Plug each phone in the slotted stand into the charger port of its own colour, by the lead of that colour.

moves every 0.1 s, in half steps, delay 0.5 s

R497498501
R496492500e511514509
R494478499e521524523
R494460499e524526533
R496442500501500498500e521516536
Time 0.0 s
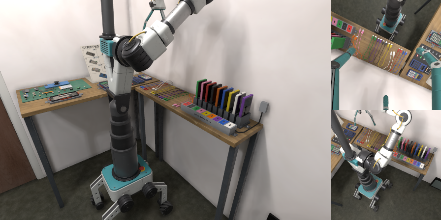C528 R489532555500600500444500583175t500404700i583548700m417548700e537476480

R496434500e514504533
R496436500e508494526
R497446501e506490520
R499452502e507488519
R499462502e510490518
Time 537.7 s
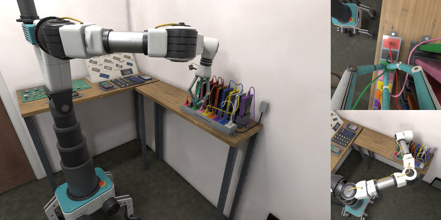C528 R541606478485599496595515529016t500485699i512507699m488507699e508519401

Ri501500501
R496494498m500500501
R496474500
R495450502i500499500m501499501
R493430506m501499500
R488422508m502499500
R481414513i499500500e500468504
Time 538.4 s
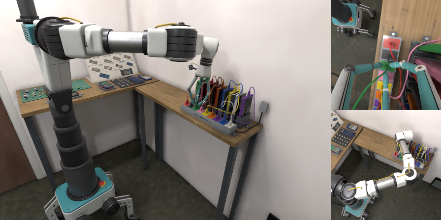C528 R541606478485599496595515529023t500483700i515509700m483510699e508519401

R474408519e499462508
R467404524m501500499
R462400526
R450398523m501499499
R432406519
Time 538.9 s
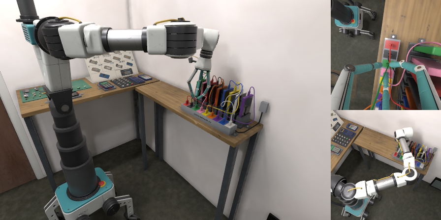C528 R539594479485599496595515529022t500483700i515508700m485509700e508514400

R414420516
R402428513
R403436506e493474486
R415446503e492472488
R444466503e495484491
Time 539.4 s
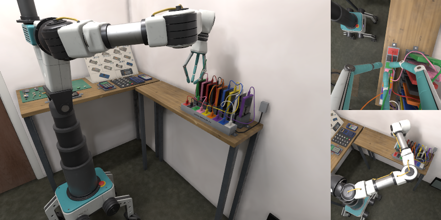C528 R531574484485599496595515529021t500483700i515509700m486508699e507507401

R471482502e498496495
Re499498497
hold
Rm499500501
hold
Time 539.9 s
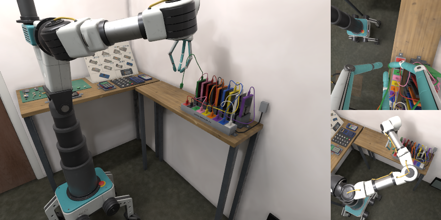C528 R514562486486599496595515529021t500483700i515509700m486508699e506501399

Rm499500500
hold
R490512498502498495500
R481538494506490487500
R471564487509484480500
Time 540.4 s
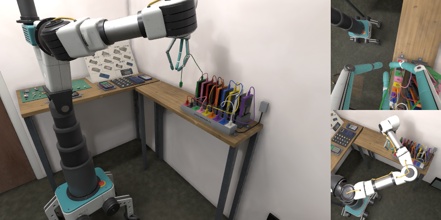C528 R512562486485599496594516529021t500483700i515509700m485509700e506500399

R465582484512480475500
R465588484512478473500
R465592484514476474500
R470588484513472475500
R474578486511470476500
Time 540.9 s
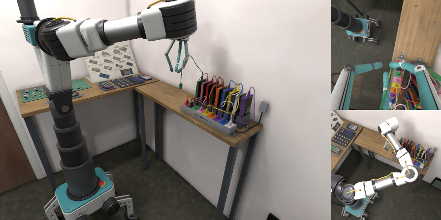C528 R511567485490600498594510533021t500483700i515509700m485509700e505503396

R481562489505464478500m501500500
R485550493501460483500e495518478
R489542495498458486500e493514481
R492538494498456486500m500499500
R492536494498456486500
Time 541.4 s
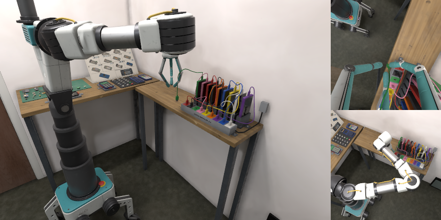C528 R506586482509599507586489550021t500483700i515509700m485508700e504512386

R494538493498456486500
R494538493498456486500
R496536494498456486500m500501500
R494536493496454485500
R496536494496454485500
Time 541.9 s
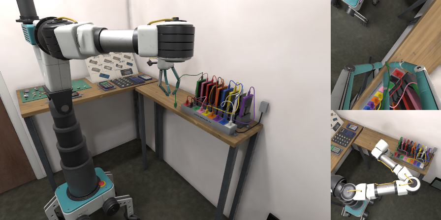C528 R505595481517598510566481573021t500483700i515509700m486508700e503516383

R496538494495456487500
R496538494497456488500
R496538494497456488500
R497538492498456486500
R496530494499462488500
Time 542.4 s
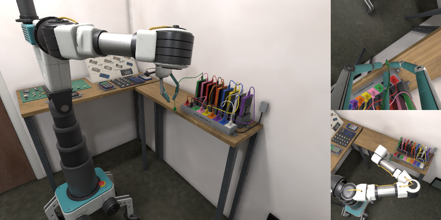C528 R505604480523596515537477590021t500483700i515509700m486509700e502520380

R497518497
hold
hold
hold
hold
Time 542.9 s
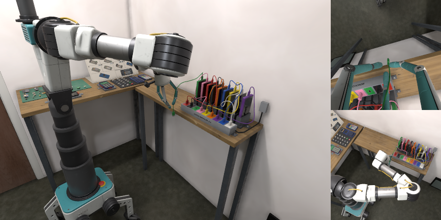C528 R505612479527594520505478597021t500483700i515509700m486509700e500524376

hold
hold
hold
hold
R498502499495484496500t500497500i503502500m497502500
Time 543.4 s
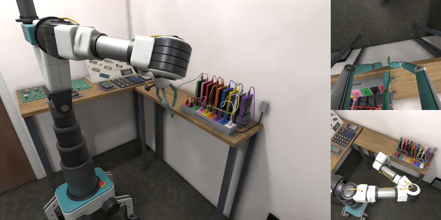C528 R506613479527594521500478597021t500483700i515509700m486509700e500525376

R498506499491470491500t500496500i504502500m496502500e500494496
R498508499488458488500
R500508500486456487500
R500508500486454487500
R499510497485454489500
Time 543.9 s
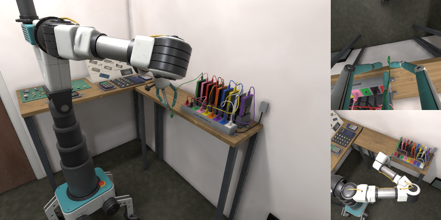C528 R506613479527594521499478598022t500482700i515509700m485509700e500525376

R499512497487454490500
R499510497488454488500
R501510498488454488500
R501510498486454487500
R500510500486454487500e500494496
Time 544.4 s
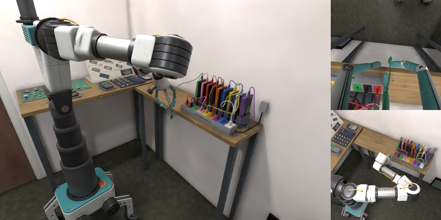C528 R506615478528594521467489594030t500479700i519511700m482511700e501524376

R500510500488454488500e499490497
R498510499487454490500e499492497
R499510497487456490500
R499510497486456487500
R501510498486454487500
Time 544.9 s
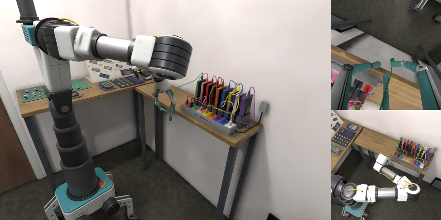C528 R507618478529593522437501578030t500479700i519511700m482511700e501524376

R500508500486454487500
R498510499487454490500e494512489
R498510499487454490500
R499510497488454488500
R501508498488454488500
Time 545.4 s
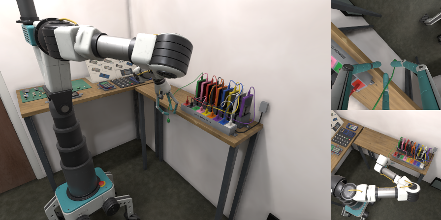C528 R507621478529593522416514553030t500479700i519511700m482511700e501523377

R499510497488458488500
R498506499491470491500
R498502499
hold
hold
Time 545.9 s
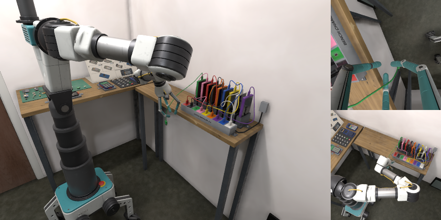C528 R508623478529593523405524521030t500479700i519511700m482510700e500525376

hold
hold
R497498501
hold
hold
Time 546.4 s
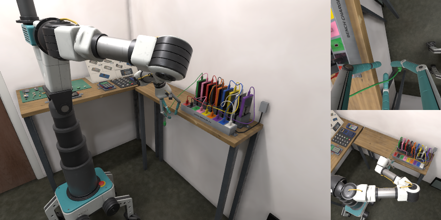C528 R508624477529593523404529507030t500479700i519511700m482510700e500525376

hold
R500502504512496508500
R502506510525494513500
R504510511535492520500
R505510513539492520500
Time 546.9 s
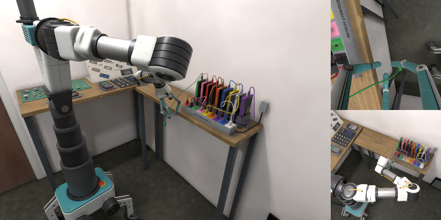C528 R508624477529593523404528507030t500479700i519511700m482510700e500525376

R507510514541490521500
R504510515539492520500
R504504511528494515500
hold
hold
